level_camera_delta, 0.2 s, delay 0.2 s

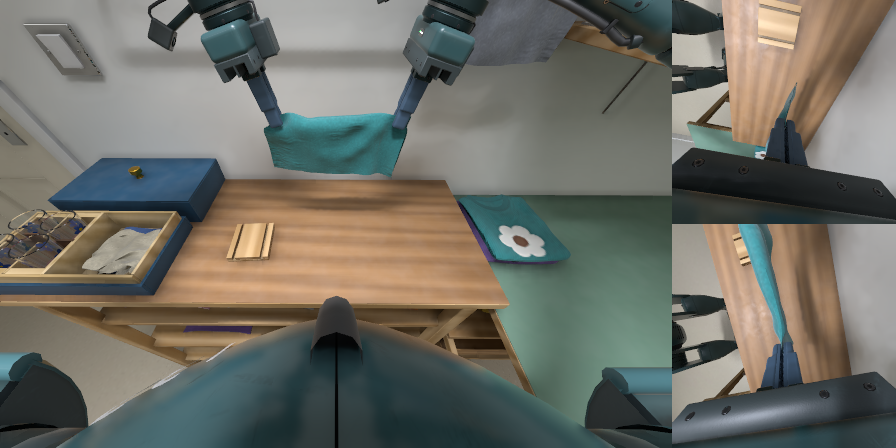R 106 158 375, -26 97 1, 1 -1 100, 2. L -100 156 376, 26 97 0, 0 0 100, 2. Base. Head 0 48. Camera 428, 0 74 67, 100 0 0

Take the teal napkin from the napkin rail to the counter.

R502512500500500500498 L501511500500500500498 B500500500
